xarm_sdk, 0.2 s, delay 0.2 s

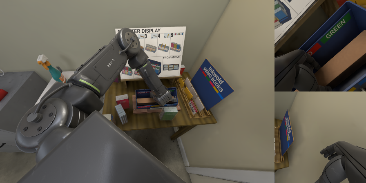R 462 -261 398, 0 0 -100, 99 -17 0, 81, tips 13 -10 103, 18 89 104, 3 90 105, -11 90 102, -24 88 86. L 484 150 18, -1 1 -100, -76 -65 1, 23, tips 12 -13 104, 13 -60 105, 5 -38 53, -9 -36 47, -18 -35 43. Base. Head 36 53. Camera 114 42 598, 49 35 -80, 59 -81 0
right.set_servo_cartesian([461.6, -261.1, 397.7, -180.0, 0.1, 80.1])
right.set_gripper_position(850)
right.move_thumb(12.6, -10.4, 103.3)
right.move_index(17.7, 89.0, 104.3)
right.move_middle(3.3, 89.6, 105.3)
right.move_ring(-10.5, 89.9, 102.2)
right.move_little(-23.7, 87.8, 85.8)
left.set_servo_cartesian([484.0, 150.0, 18.2, 179.6, 0.8, -49.3])
left.set_gripper_position(243)
left.move_thumb(12.3, -13.4, 104.4)
left.move_index(12.9, -60.4, 105.4)
left.move_middle(5.4, -37.7, 52.8)
left.move_ring(-8.8, -35.9, 46.8)
left.move_little(-18.3, -34.8, 43.1)
base.move(0.0, 0.0, 0.0)
head.move(35.9, 52.9)

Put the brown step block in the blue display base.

right.set_servo_cartesian([461.6, -261.0, 397.5, -180.0, 0.1, 80.1])
right.move_thumb(12.5, -10.3, 103.3)
left.set_servo_cartesian([484.1, 149.9, 7.9, 179.7, 0.7, -49.4])
left.set_gripper_position(85)
left.move_thumb(12.3, -17.4, 103.9)
left.move_index(13.4, -55.9, 104.4)
left.move_middle(5.4, -37.7, 52.7)
left.move_ring(-9.0, -36.1, 46.4)
left.move_little(-17.7, -34.0, 43.7)
